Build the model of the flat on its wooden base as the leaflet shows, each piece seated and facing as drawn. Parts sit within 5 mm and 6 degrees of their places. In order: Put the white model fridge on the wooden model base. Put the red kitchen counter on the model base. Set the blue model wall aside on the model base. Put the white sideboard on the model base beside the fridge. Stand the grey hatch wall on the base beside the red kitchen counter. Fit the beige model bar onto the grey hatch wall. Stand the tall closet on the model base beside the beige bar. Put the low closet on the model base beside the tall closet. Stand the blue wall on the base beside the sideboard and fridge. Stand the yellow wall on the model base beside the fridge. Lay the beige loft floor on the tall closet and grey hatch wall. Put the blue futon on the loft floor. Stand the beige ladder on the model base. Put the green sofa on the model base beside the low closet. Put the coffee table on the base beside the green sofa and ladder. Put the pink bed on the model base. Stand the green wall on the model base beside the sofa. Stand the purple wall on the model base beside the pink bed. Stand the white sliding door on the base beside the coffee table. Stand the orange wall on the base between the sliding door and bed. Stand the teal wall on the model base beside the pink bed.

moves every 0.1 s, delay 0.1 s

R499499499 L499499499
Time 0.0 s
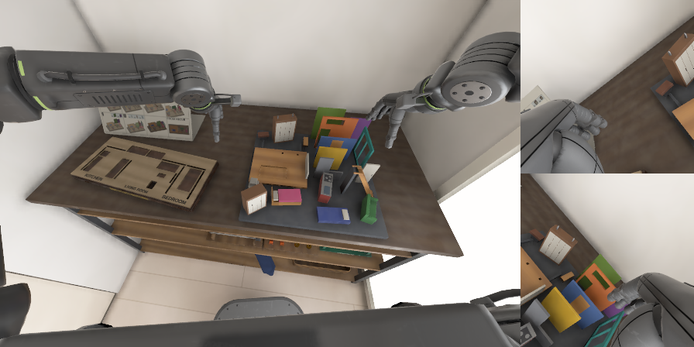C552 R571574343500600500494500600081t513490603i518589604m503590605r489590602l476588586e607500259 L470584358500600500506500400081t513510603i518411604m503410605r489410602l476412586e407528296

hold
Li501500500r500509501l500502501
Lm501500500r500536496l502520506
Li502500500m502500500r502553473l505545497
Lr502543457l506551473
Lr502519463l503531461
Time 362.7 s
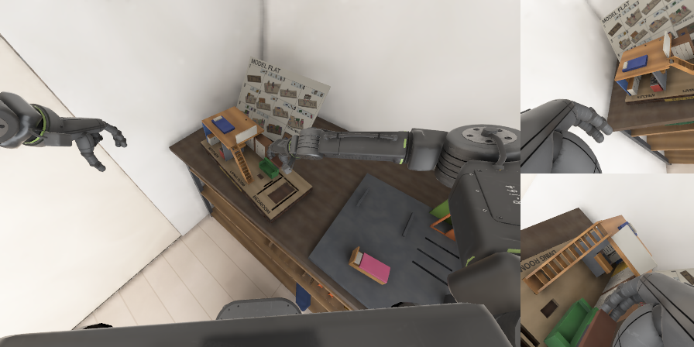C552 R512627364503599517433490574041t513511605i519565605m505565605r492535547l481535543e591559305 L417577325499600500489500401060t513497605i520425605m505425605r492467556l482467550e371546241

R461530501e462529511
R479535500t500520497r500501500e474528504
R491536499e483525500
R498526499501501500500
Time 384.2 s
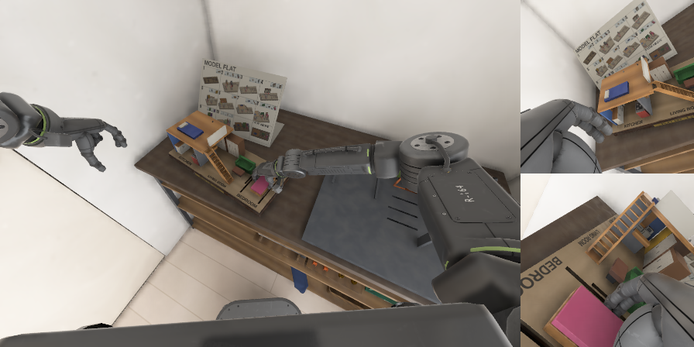C552 R502647355497600503419496559043t512511604i519566605m505566605r492536547l482535542e580567310 L417577325500600500489500401060t513497605i520425605m505425605r492467556l482467550e371547241

hold
R501500499
hold
Rt502514498i500493499m500493498
Rt501505500i500497500m500497500
R501500499t500499500i500501500m500501500
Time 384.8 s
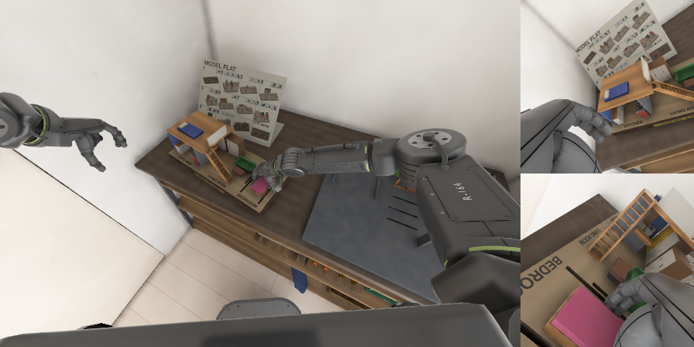C552 R502648355498600502419497559043t512511604i519566605m505566605r492536547l482535542e579566311 L417577325500600500489500401060t513497605i520425605m505425605r492467556l482467550e371547241

Rt500499500i500501500m500501500
Rt500499500i500502500m500502500
Rt500498500i500502500m500502500
Rt500495500i500505500m500506500r500499501l500500501
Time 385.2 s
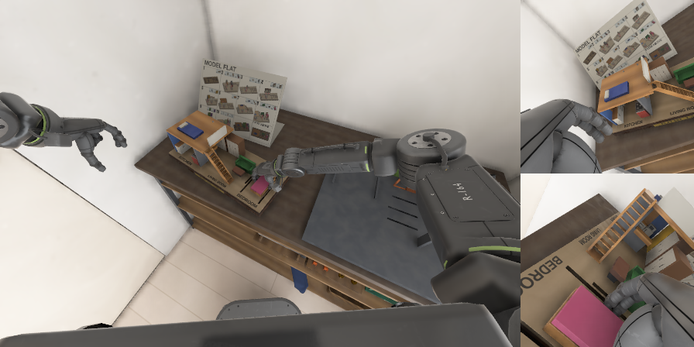C552 R502648355498600502419497559047t512508604i520568605m505568606r492536547l482535542e579566310 L417577325500600500489500401060t513497605i520425605m505425605r492467556l482467550e371547241

Ri500506500m500506500r500497503l500499503
Rt501497500r500499505l500498505
Rr500499504l500500503
R501498499l500500502
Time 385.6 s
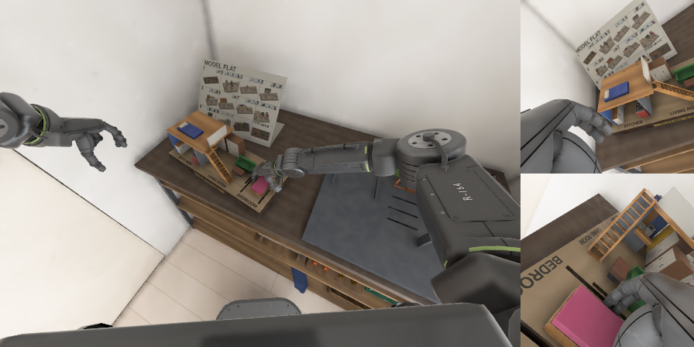C552 R502648355498600502419497559058t512504604i520574605m505574606r492534551l482533546e579566310 L417577325500600500489500401060t513497605i520425605m505425605r492467556l482467550e371547241

R501491499r500501503l500500501
R501481499r500501503l500500501
R504466499500502500500l500500501
R511454500500503500500t500503500i500497500m500497500r500499502l501499503e518470497
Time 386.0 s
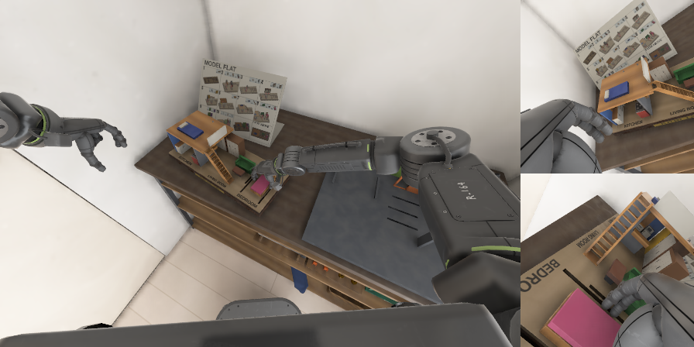C552 R502645355498600502419497559058t512504604i520574605m505575606r492534554l481534548e579565310 L417577325500600500489500401060t513497605i520425605m505425605r492467556l482467550e371547241

R529454501500508500500t500509500i500492500m500492500e529469491
R547460502499513500500t500512500i500488500m500488500
R563470503499517500500t500511500i500488500m500488500
R571477504499520500500t500510500i500488500m500487500
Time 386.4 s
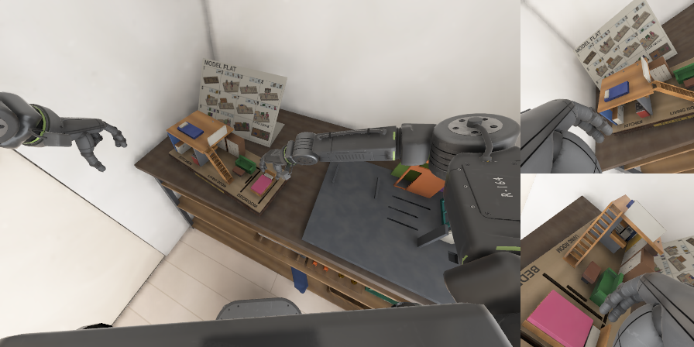C552 R511631356498600502425497566039t513513605i520565605m505565606r492533556l482532550e587556308 L417577325500600500489500401060t513497605i520425605m505425605r492467556l482467550e371547241

R575481505499521499500t500509500i500495500m500494500
R576482505498521499500t500503500i500495500m500495500e541488468
R576483505498521499500t500504500e538487467
R576483505498521499500t500502499i500497499m500497499l500500499
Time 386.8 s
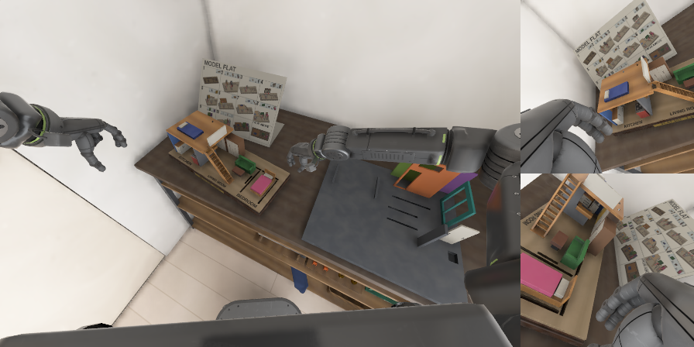C552 R533625358499600501441498581022t513521605i520556606m505556606r492533556l482532550e602553299 L417577325500600500489500401060t513497605i520425605m505425605r492467556l482467550e370547241

R576483505499521499500t501509498i500495499m500495498r500501498l500500498
R576484505499521499500t500501500i500499500m500499500r500501500l500501500
R576484505499521499500i500501501m500502501l500500501
R575484505499521499500r500500501l500500501e521495469
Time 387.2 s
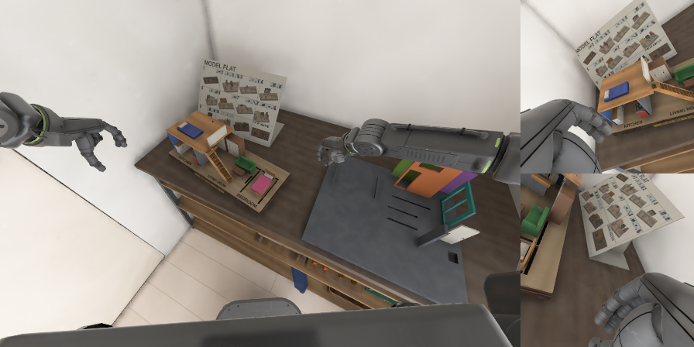C552 R556620360499600500460500592014t513526604i520553605m505552605r492534555l482533550e612550288 L417577325500600500489500401060t513497605i520425605m505425605r492467556l482467550e370547241

R575483505499521499500e518494471
R575483505499521499500
R575483505499521500500
R575483505499521500500
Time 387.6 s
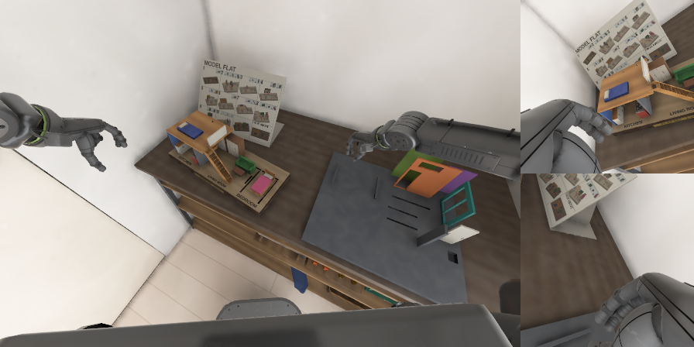C552 R580615362500600499481501598018t513524604i520554606m505555606r492534556l482533550e619548278 L417577325500600500489500401060t513497605i520425605m505425605r492467556l482467550e370547241

R575483505499521500500
R575484505499521499500
R575483505499521499500
R575484505499521499500e501496496
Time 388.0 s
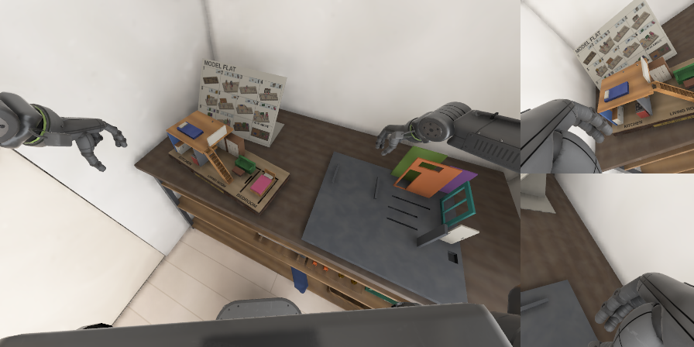C552 R603610364499600498504502600018t513524604i520554606m505555606r492534556l482533550e622548271 L416577325500600500489500401060t513497605i520425605m505425605r492467556l482467550e370547241

R576486505499522500500
R575488505499522500500
R575493505499521500500
R571497505499520499500
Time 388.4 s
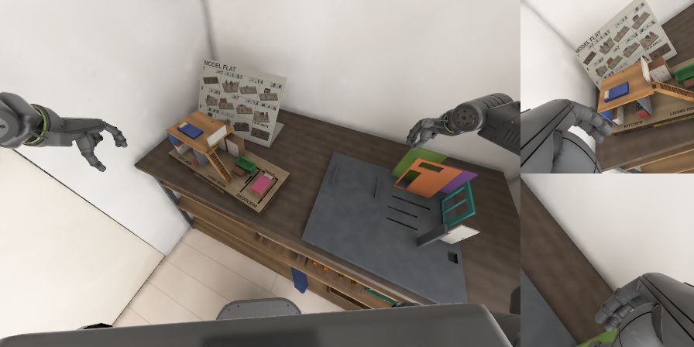C552 R626607366498600497526504596018t513524604i520554606m505555606r492534556l482533550e623548270 L416577325500600500489500401060t513497605i520425605m505425605r492467556l482467550e370547241

R559505504499517499500
R543511503500513499500
R525512501
hold
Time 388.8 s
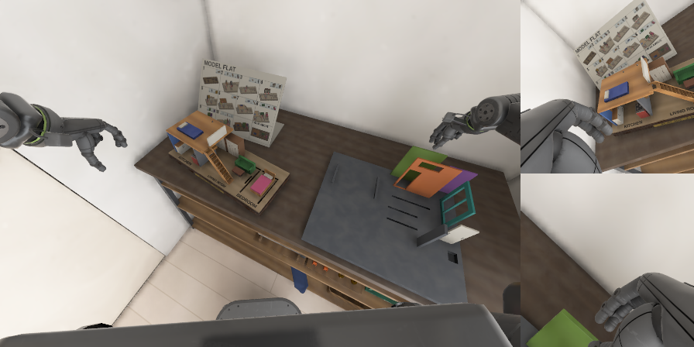C552 R644608367497600496543505590018t513524604i520554606m505555606r492534556l482533550e620549275 L416577325499600500489500401060t513497605i520425605m505425605r492467556l482467550e370547241

hold
hold
R500500499500500499500
hold
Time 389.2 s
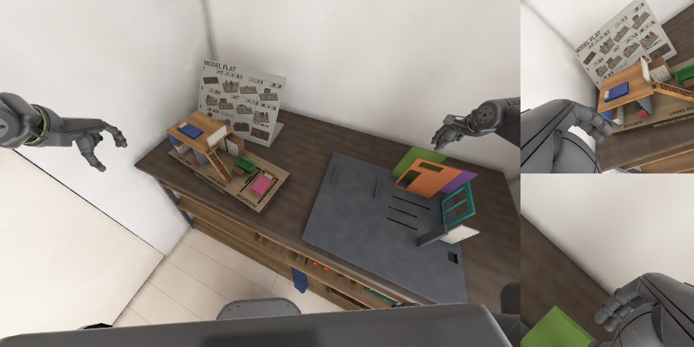C552 R646610367498600496544504589018t513524604i520554606m505555606r492534556l482533550e620550276 L416577325499600500489500401060t513497605i520425605m505425605r492467556l482467550e370547241

R500501500
R500509501499500500500
R500518502498500500500
R500525502
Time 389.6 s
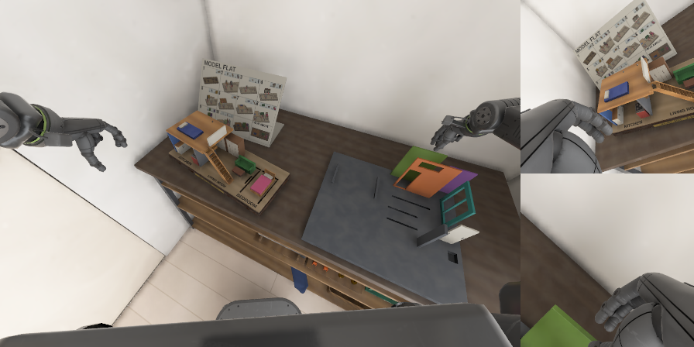C552 R646611368498600496544505589018t513524604i520554606m505555606r492534556l482533550e620550277 L416577325499600500489500401060t513497605i520425605m505425605r492467556l482467550e370547241

R500527501e493508512
R500520500
hold
hold
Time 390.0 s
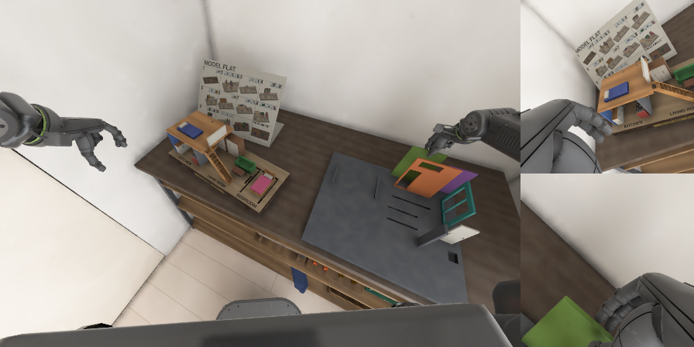C552 R646619368498600494544506589018t513524604i520554606m505555606r492534556l482533550e617552280 L416577325499600500489500401060t513497605i520425605m505425605r492467556l482467550e370546241

Rt500503500i500496500m500496500
Rt500505500i500494500m500494500
R499499499t500505500i500493499m500494499
Rt500505500i500493499m500494499
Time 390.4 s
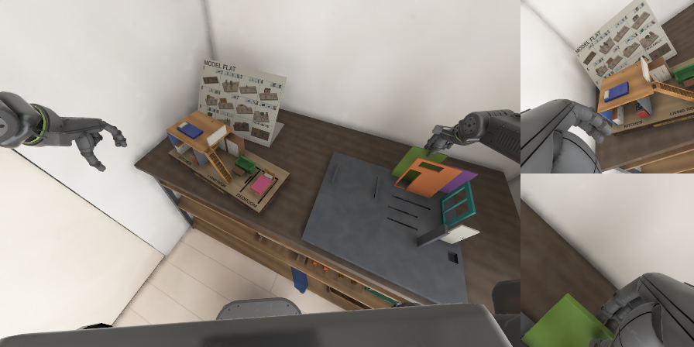C552 R646619368498600494544506589010t513527605i520550606m505550606r492534556l482533550e617552280 L416577325499600500489500401060t513497605i520425605m505425605r492467556l482467550e370546241

Rt500504500i500494500m500494500
Rt500505500i500495500
Rt500501500i500499500
Rt501514495i498494497m500495497r500500499l500500499
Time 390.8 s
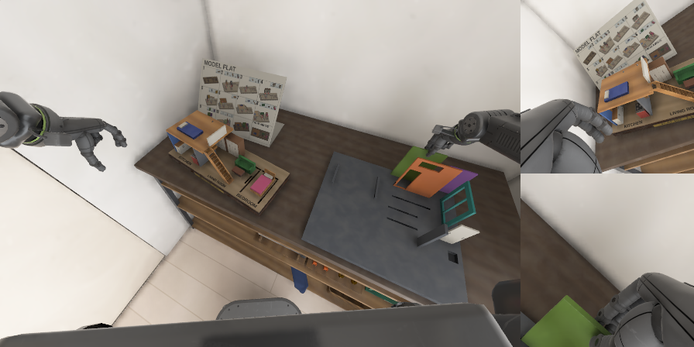C552 R646619368498600494544506589003t513529605i520545606m505545606r492534556l482533550e617552280 L416577325499600500489500401060t513497605i520425605m505425605r492467556l482467550e370546241

Rt503526488i497488494m499490493r500500497l501500498
Rt505533481i496483491m499486490
Rt504531482l501500498
Rt504532482i495483491m500485491r500500498l501500498
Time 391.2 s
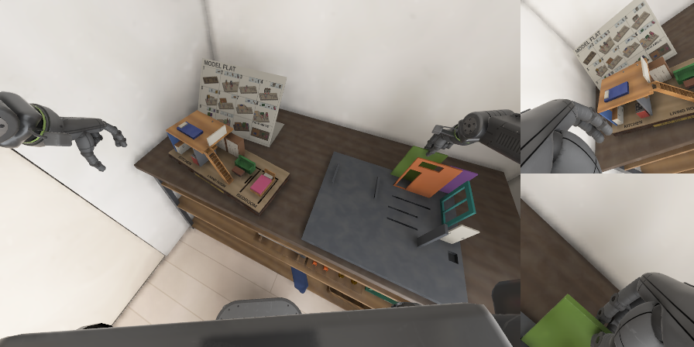C552 R646619368498600494544506589000t513532604i520545605m504545605r492534553l483533548e617552280 L416577325499600500489500401060t513497605i520425605m505425605r492467556l482467550e370546241

Rt505531483i496482491r500500498
Rr500500498l500500498
hold
Ri495483492r500500498l500500498
hold
Rr500500498l500501498
hold
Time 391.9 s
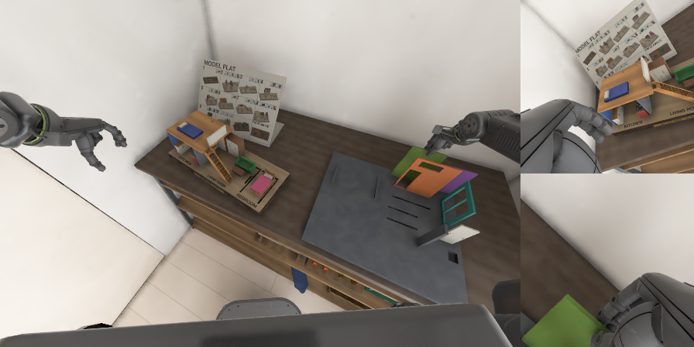C552 R646619368498600495544506589000t513532604i520544606m505545605r492534549l482533544e617552280 L416577325499600500489500401060t513497605i520425605m505425605r492467556l482467550e370546241

hold
R499498498r499501499l500501499
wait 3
R499490499i495482491r500501499l500501500
R499479499
